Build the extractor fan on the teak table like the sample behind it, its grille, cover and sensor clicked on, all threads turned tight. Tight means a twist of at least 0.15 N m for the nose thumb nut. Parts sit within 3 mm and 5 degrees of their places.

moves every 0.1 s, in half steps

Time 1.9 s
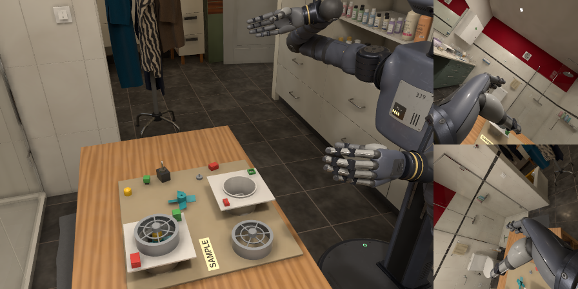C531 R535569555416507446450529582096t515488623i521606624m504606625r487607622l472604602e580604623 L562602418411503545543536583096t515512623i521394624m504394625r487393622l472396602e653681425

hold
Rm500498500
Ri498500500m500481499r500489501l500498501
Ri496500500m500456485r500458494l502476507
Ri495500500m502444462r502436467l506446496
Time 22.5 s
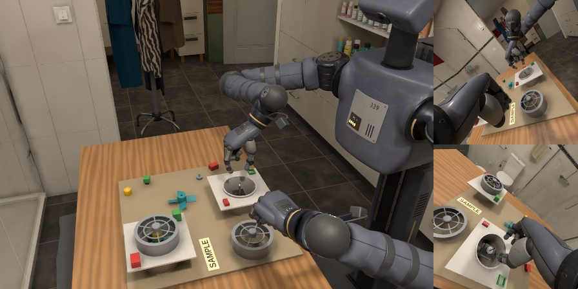C531 R515652474501600497404500473019t515523624i515571625m507543574r490540566l478539559e513623557 L528643409479589540540546420000t521456580i518454624m506456574r490460566l478461560e618639364

Rt499486502i500516502m499503521
Rt500474501i503526501m497523542
Rt500470498i507528498m497554545
Rt500477497i507520497m499554529
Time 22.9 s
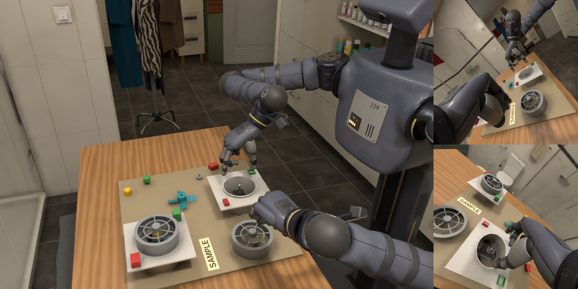C531 R515652474501600497404500473065t515500626i518596627m503563616r490540566l478539559e513623557 L528643409479589540540546420000t521456580i518454624m506456574r490460566l478461560e618639364

Ri506510497m503542509
Ri503503499m503519501
Rm502508500
R500500500500492500500t500504501i501497500m501494500
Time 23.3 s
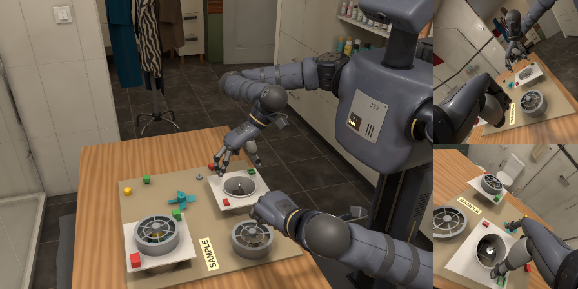C531 R515652474501600497404500473096t515488623i523603625m506606626r490540566l478539559e513623557 L528643409479589540540546420000t521456580i518454624m506456574r490460566l478461560e618639364

R500500500499454503500t500512501i500489500m500489499
R501500502499412503500t500516501m500489500
R501498504499396503500t500514500m500488500
R499498503499396503500t500512500i500492499m500487500e523480577
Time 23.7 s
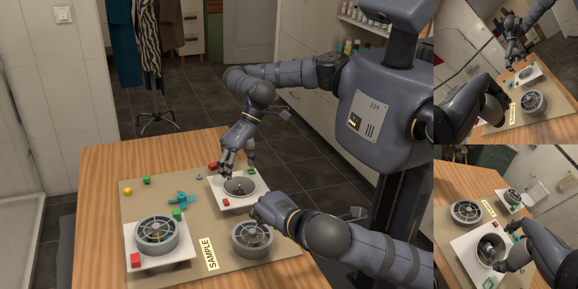C531 R515652474501600498432499427074t515503624i523592625m506593625r490540566l478539559e517622571 L528643409479589540540546420000t521456580i518454624m506456574r490460566l478461560e618639364

R500498500497400503500t500506500i500490500m500488500
R499498498496404501500t500507500i500495500m500495500
R494502500497424503500t500504500i500495500m500497500
R483506500498456505500t500508500m500497500
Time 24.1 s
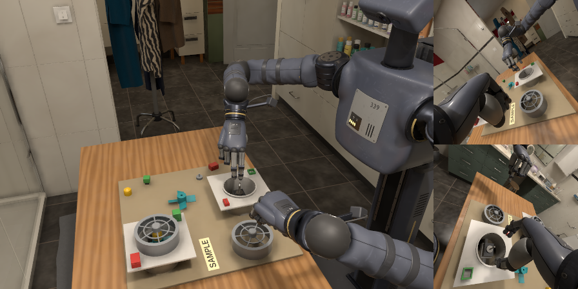C531 R514652474500600497494497400057t515511624i523584625m506582625r490540566l478539559e519620578 L528643409479589541540546420000t521456580i518454624m506456574r490460566l478461560e618639364

R473510501500474506500t500501500m500499500
R463514503501474508500t501508500i500496500m500496500
R455518504500470511500t500498500i501500500m500501500
R450518503498468511500
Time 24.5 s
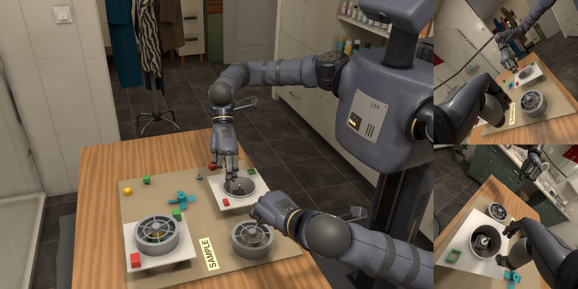C531 R506655475495600497515498401047t515517624i523580625m506579625r490540566l478539559e519622576 L528643409479589540540546420000t521456580i518454624m506456574r490460566l478461560e618639364

R451518505498466511500e495504487
R451520505498466513500i500501500e495504485
R451518505497466514500t500499500e494506483
R451518505496466512500
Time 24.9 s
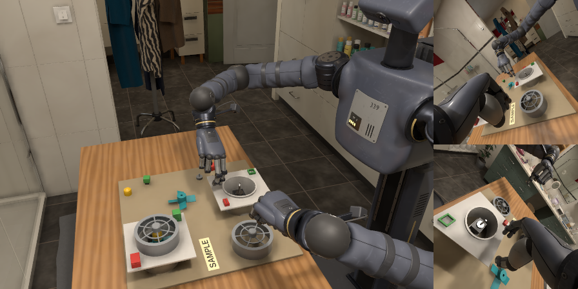C531 R495660476487599492540498409053t515513624i524581625m506581625r490540566l478539559e517623573 L528643409479589540540546420000t521456580i518454624m506456574r490460566l478461560e618639364

R451520505493468511500
R451520505493468511500
R451520505494466513500
R449520506494466513500
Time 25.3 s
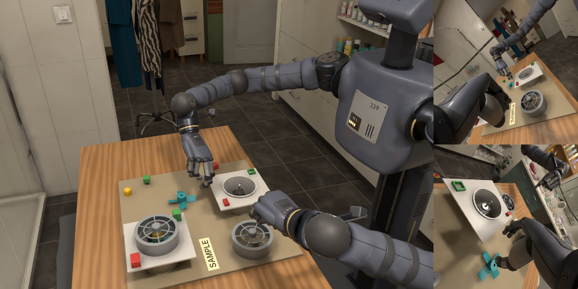C531 R483664477482597484562499422053t515513624i524581625m506581625r490540566l478539559e516626567 L528643409479589540540546420000t521456580i518454624m506456574r490460566l478461560e618639364

R451522505493468511500
R453522504493468509500
R461522504494472506500
R474520503496478506500
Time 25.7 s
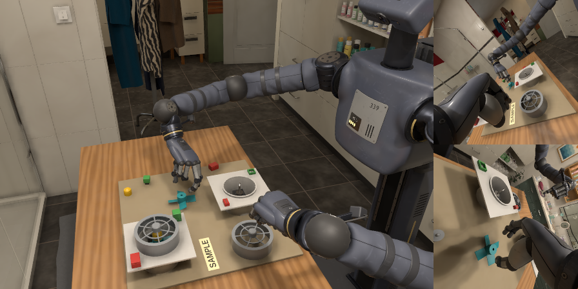C531 R473669478481595474579499438054t515513624i524581625m506581625r490540566l478539559e514628559 L528643409479589540540546420000t521456580i518454624m506456574r490460566l478461560e618639364

R484514502496486506500
R494506502499494503500
hold
hold
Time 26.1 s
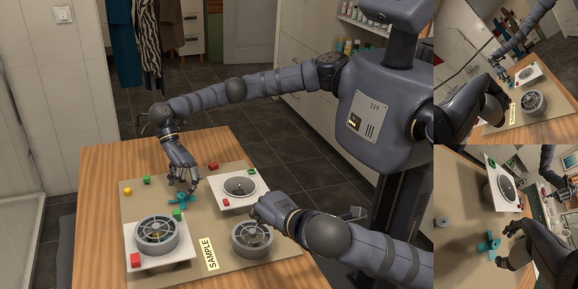C531 R471671478481594471583500444054t515513624i524581625m506581625r490540566l478539559e514628556 L528643409479589540540546420000t521456580i518454624m506456574r490460566l478461560e618639364

R502510499t500504500i500496500m500496500
R502522499t500505500i500495500m500495500
R502532499t500505500i500495500m500495500
R500534500t500504500i500495500m500495500
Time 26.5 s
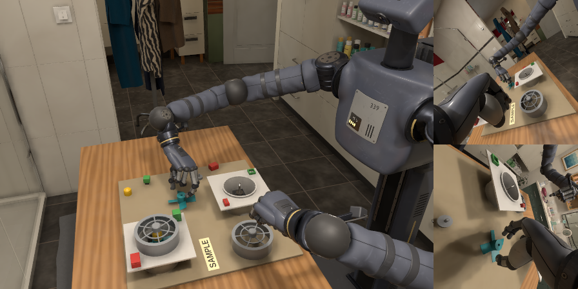C531 R472675478480594472583500444045t515517624i524577625m506577625r490540566l478539559e514630556 L528643409479589540540546420000t521456580i518454624m506456574r490460566l478461560e618639364

R500528500t500504500i500495500m500495500
R500518500i500495500m500495500e500498500
Rt500504500i500495500m500495500e501496502
Rt500504500i500495500m500495500
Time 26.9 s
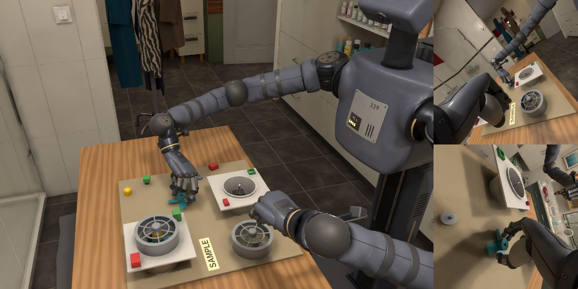C531 R471679478480594472583500444035t515521624i524571625m506571625r490540566l478539559e515631556 L528643409479589540540546420000t521456580i518454624m506456574r490460566l478461560e618639364

Rt500504500i500495500m500495500
R500500500t500504500i500495500m500495500
Rt500504500i500495500m500495500
Rt500504500i500495500m500495500
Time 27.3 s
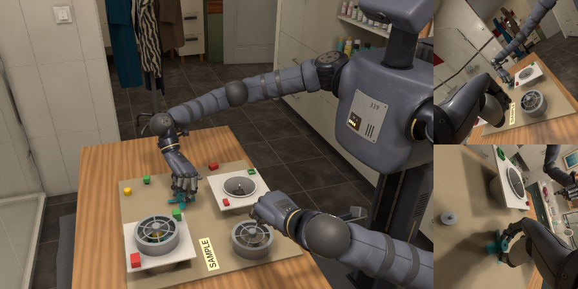C531 R472679478480594472583500444025t515525624i524565625m506565625r490540566l478539559e515631556 L528643409479589540540546420000t521456580i518454624m506456574r490460566l478461560e618639364

Rt500504500i500495500m500495500
Ri499498499m500499499
Rt501512497i499495498m500496498r500500498l501500499
R500498500t502520494i498492497m500493496r500500497l501500497
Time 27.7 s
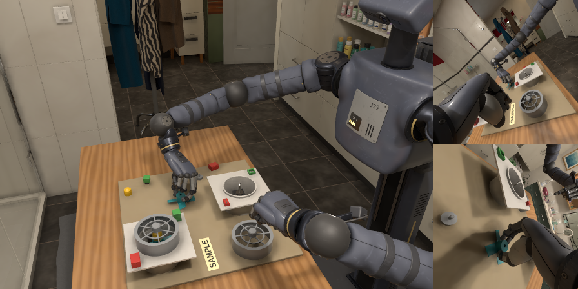C531 R472679478480594472583500444022t515526625i524563625m506563625r490540565l478539559e515631556 L528643409479589540540546420000t521456580i518454624m506456574r490460566l478461560e618639364

R500482500t502522493i499490497m499491496
R502460499t502522493i498489497m499489496r500500497
R508434499500498500500r500500497l501501498
R519416500500496500500i498488496l501501498
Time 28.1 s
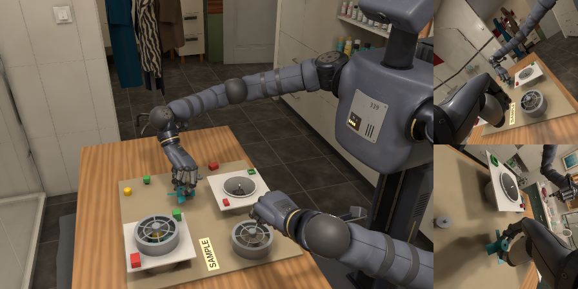C531 R472671478481594471583500444019t515528624i524563626m506562625r490540562l479539556e514628557 L528643409479589540540546420000t521456580i518454624m506456574r490460566l478461560e618639364

R535412498500494500500r500500497l500501498e494464519
R552420498
R571438496500496500500r500501497l500500498
R585458493499494498500
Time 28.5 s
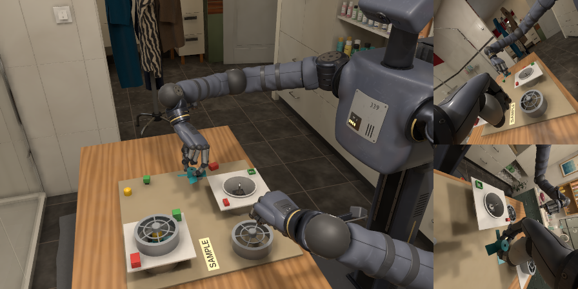C531 R483654477481594471585501447019t515528624i524562625m506562625r490540559l479540554e514622563 L528643409479589541540546420000t521456580i518454624m506456574r490460566l478461560e618639364

R595480491l500501498
R597498493499496498500e510502533
R595512493500494500500r499501499e510506528
R587522494
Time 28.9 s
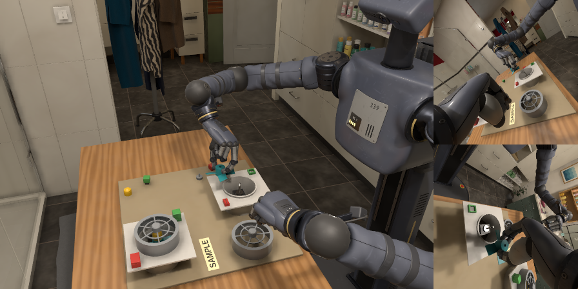C531 R504652475482594470587501450019t515528624i524562625m506562625r490541557l478541552e516623569 L528643409479589541540546420000t521456580i518454624m506456574r490460566l478461560e618639364

R568528495499496498500
R544526497t501521493r500501499l500501499
R521516499
R506506500
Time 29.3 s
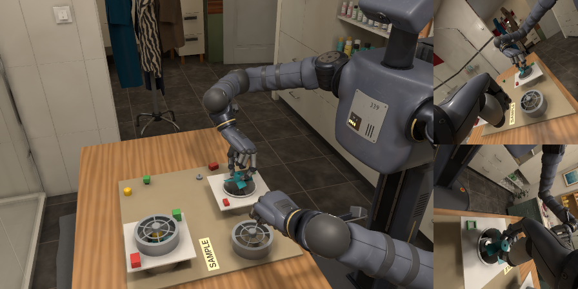C531 R515657474483594470588500452019t515528624i524562625m506562625r490542556l478542551e518626571 L528643409479589541540546420000t521456580i518454624m506456574r490460566l478461560e618639364

hold
hold
R502500499505498496500
R501500497508498493500
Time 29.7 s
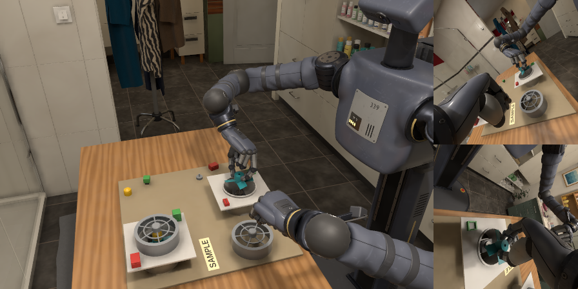C531 R516658474485594471588500452019t515528624i524562625m506562625r490542556l478542551e518626571 L528643409479589540540546420000t521456580i518454624m506456574r490460566l478461560e618639364

R501502497507500495500
hold
R500504500
R500506500
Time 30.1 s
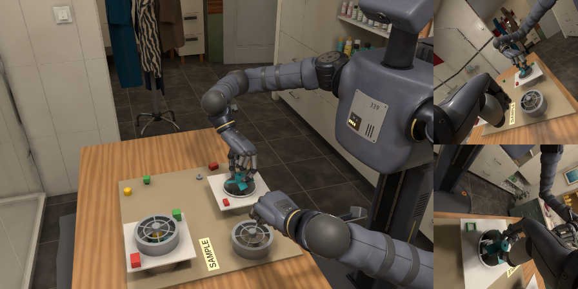C531 R516658473487596474588499452019t515528624i524562625m506562625r490542556l478542551e517626569 L528643409479589540540546420000t521456580i518454624m506456574r490460566l478461560e618639364

R500510500
R500510500
hold
hold
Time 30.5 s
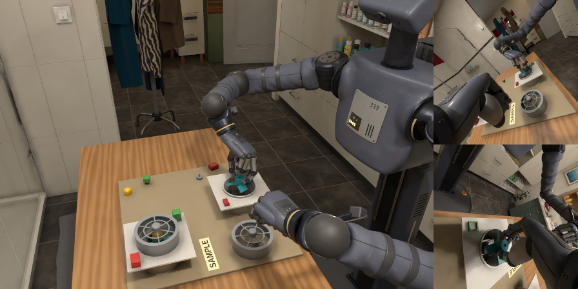C531 R516660473487596474588499452019t515528624i524562625m506562625r490542556l478542551e517627569 L528643409479589540540546420000t521456580i518454624m506456574r490460566l478461560e618639364

hold
R500508500
R500518500
R500524500
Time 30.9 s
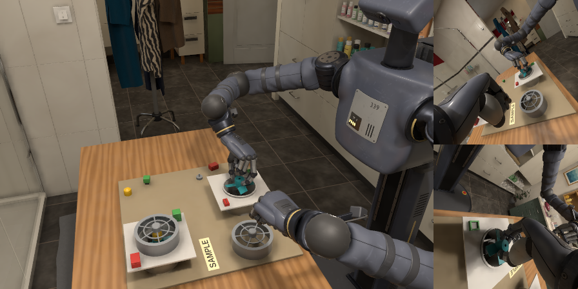C531 R516662473486595473588499452019t514528624i524562625m506562625r490542556l478542551e517628569 L528643409479589540540546420000t521456580i518454624m506456574r490460566l478461560e618639364

R501530502
R499536503
R496540501
R494540502
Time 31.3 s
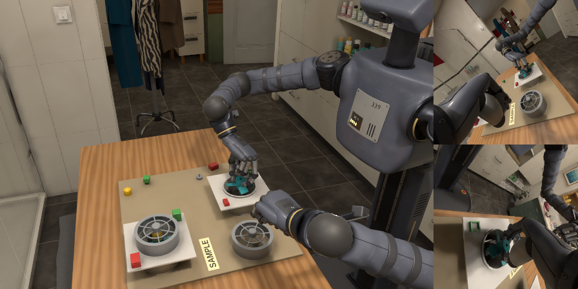C531 R516662473486595472588499452019t510527624i523561624m505561624r490542556l478542551e518629570 L529643409479589540540546420000t521456580i518454624m506456574r490460566l478461560e618639364

R494540502
hold
hold
R494520502
R494502502
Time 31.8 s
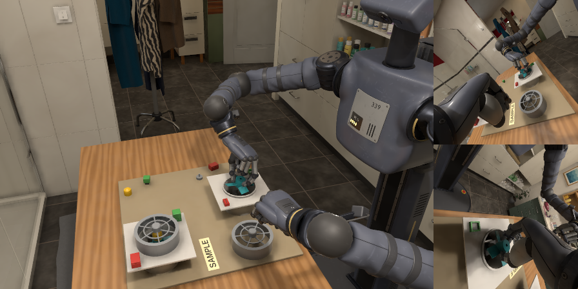C531 R516663474486595473588500452019t511527624i524561624m505561625r490542556l478542551e518629570 L529643409479589540540546420000t521456580i518454624m506456574r490460566l478461560e618639364

R495476498e494484494
R498458501e492474496
R503468503
hold
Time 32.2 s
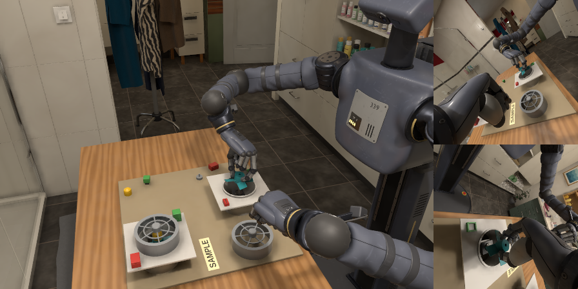C531 R516658473486596474588499452019t513527624i524562625m506561625r490542556l478542551e517626569 L529643409479589540540546420000t521456580i518454624m506456574r490460566l478461560e618639364

hold
Rt502522494r500501500
hold
hold
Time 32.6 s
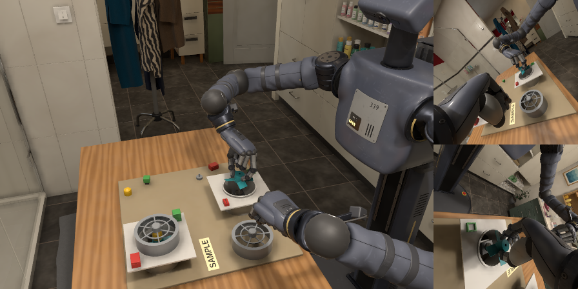C531 R516658473487596474588499452019t512527624i524562625m506561625r490543556l478542551e517626569 L528643409479589540540546420000t521456580i518454624m506456574r490460566l478461560e618639364

hold
R497502499500500487500
R495504498499502479500
R495504498499502485500
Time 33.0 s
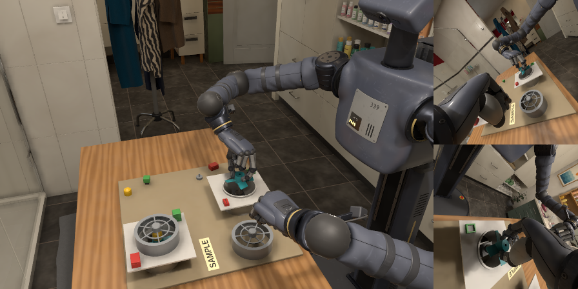C531 R516658473494596473587492452019t512527624i524562625m506562625r490543556l478542551e517627568 L528643409479589540540546420000t521456580i518454624m506456574r490460566l478461560e618639364

R497504499500502494500
R500506500
R500508500t502521493i498490497
R500510500
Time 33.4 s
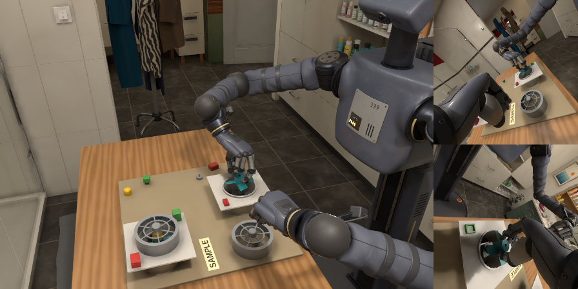C531 R515659473497596473587489451019t512527624i524562625m506562625r490543556l478542551e517628568 L528643409479589540540546420000t521456580i518454624m506456574r490460566l478461560e618639364

R500508500
R501504502
R501502502
hold
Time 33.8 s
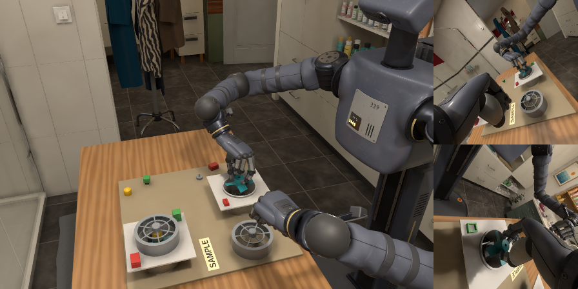C531 R515661473497596473587489451019t511527624i524562625m506562625r490543556l478542551e517629568 L528643409479589540540546420000t521456580i518454624m506456574r490460566l478461560e618639364

hold
R500508500
R500516500
R500524500
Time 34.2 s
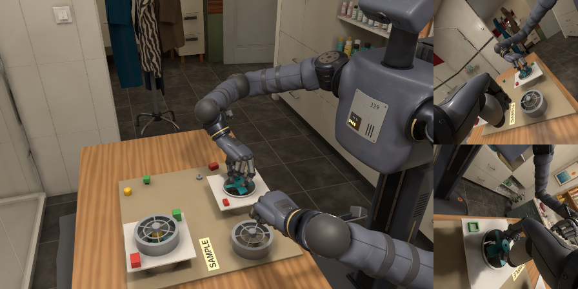C531 R515662473497596473587489451019t511527624i524562625m506562625r490543556l478542551e518629568 L528643409479589540540546420000t521456580i518454624m506456574r490460566l478461560e618639364

R500528500
R500524500
R500516500t501521494
R500510500
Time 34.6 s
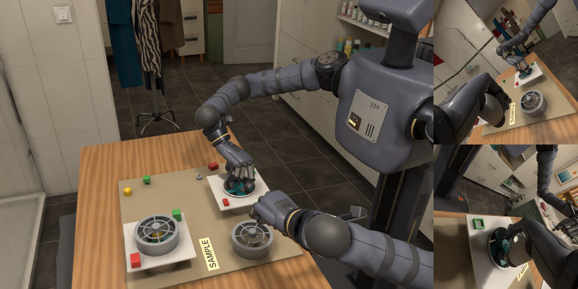C531 R515668473497596473587489451019t511527624i524561625m506562625r490543556l478542551e518632569 L528643409479589540540546420000t521456580i518454624m506456574r490460566l478461560e618639364

hold
R500502500
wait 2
Rt502516496i499493498m500492497
Rt501505499i500498499m500497499
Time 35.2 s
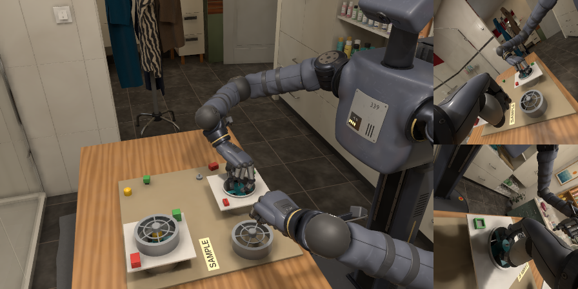C531 R515668473497596473587489451019t510527624i524561625m506562625r490543556l478542551e519632569 L528643409479589540540546420000t521456580i518454624m506456574r490460566l478461560e618639364

Rt500499500i500501500m500501500
R500496500t500498500i500502500m500502500
R500478500t500497500i500503500m500503500
R500458500t500496500i500504500m500504500
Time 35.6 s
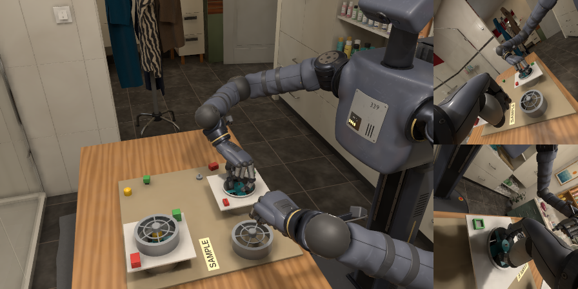C531 R515667473497596473587489451023t510525624i524563625m506564625r490543556l478542551e518631568 L528643409479589540540546420000t521456580i518454624m506456574r490460566l478461560e618639364

R500448500t502490500i500513500m500513500r500498503l501498502
R500452500499508498500t504487500i500517500m500517500r500497504l500499503e493474505
R500472500500544487500r500499505l501498506
R500490500498582477500t503495500i500508500m501507500r500499503l500499503
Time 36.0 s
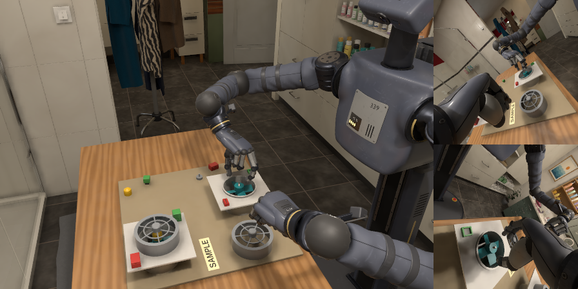C531 R515657473496596474578486439052t513513624i524579625m506580626r490541560l478540554e518627572 L528643409479589541540546420000t521456580i518454624m506456574r490460566l478461560e618639364

R501498502497594474500r500500502l501498503
R501500502496590476500r500500502l501499503
R500502506496570484500t501500500r500500502
R495504515500542494500r500500502l500500502e518482538
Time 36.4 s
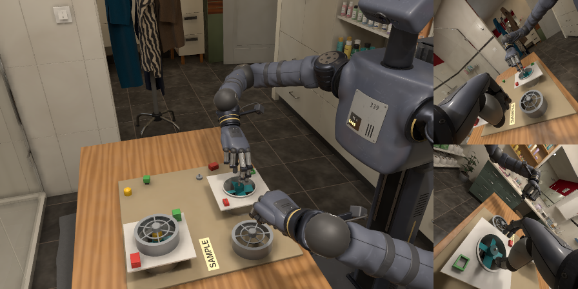C531 R515657474495596474523476406056t515511624i524582625m507582626r490541563l479539558e525626585 L528643409479589540540546420000t521456580i518454624m506456574r490460566l478461560e618639364

R489508527503528501500r500500502
R485510540505530507500r500500502l500500501
R483512548506534506500r500500502
R482510549506534506500
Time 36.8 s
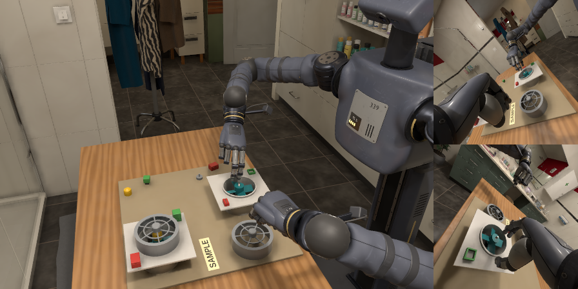C531 R512659482487597479500479402056t515511624i524582625m507582626r490540565l479539559e530622594 L528643409479589541540546420000t521456580i518454624m506456574r490460566l478461560e618639364

R481510547508536505500
R478510546508536505500
R478510546508536505500
R481512547510536505500
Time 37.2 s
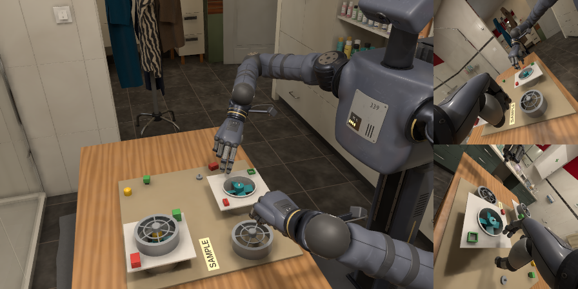C531 R507661493478597490475484405056t515511624i524582625m507582626r490540566l479539559e535620600 L528643409479589541540546420000t521456580i518454624m506456574r490460566l478461560e618639364

R479512548510536505500
R478512546510536503500
R480512545511536502500
R478514546511536502500
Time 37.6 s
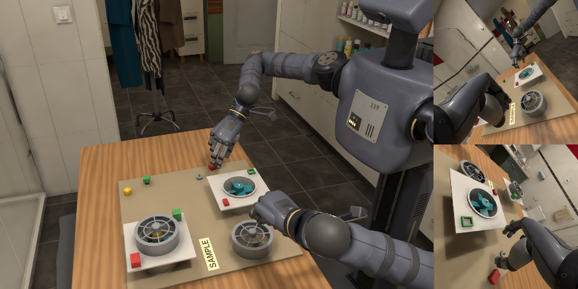C531 R502664504475597504449491414056t515511624i524582625m507582626r490540566l479539559e538620603 L528643409479589540540546420000t521456580i518454624m506456574r490460566l478461560e618639364

R478514546509536501500
R478516546511536500500
R480518544511534500500
R480522539511534500500
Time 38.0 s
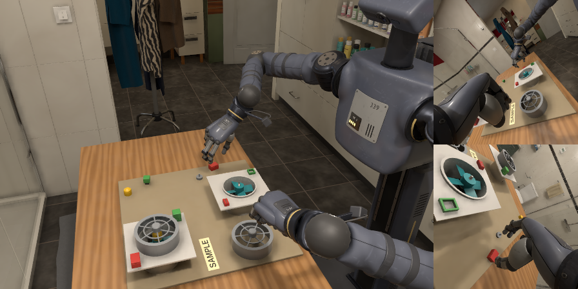C531 R498667515478596517428496431056t515511624i524582625m507582626r490540566l479539559e539620604 L528643409479589540540546420000t521456580i518454624m506456574r490460566l478461560e618639364

R484524531510530498500
R489524521506524500500
R493518511504514501500
hold
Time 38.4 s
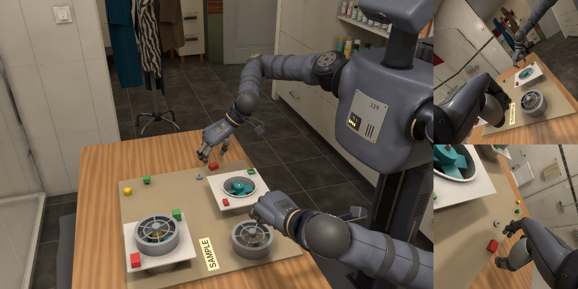C531 R495672520482595526417500445056t515511624i524582625m507582626r490540566l479539559e538623602 L528643409479589540540546420000t521456580i518454624m506456574r490460566l478461560e618639364

hold
R500502500t500501500i499499500m500499500
R503510501t500505500i499495500m500495500
R503522501i500495500e500500500
